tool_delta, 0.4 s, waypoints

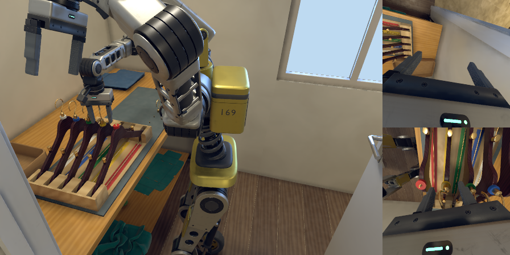R -342 553 878, 0 100 0, -100 0 -1, 55. L -276 208 523, -22 92 -33, -21 -37 -90, 110. Base. Camera 1166, 0 56 83, 100 0 0

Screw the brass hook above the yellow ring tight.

R501500500500500389500 B500500500
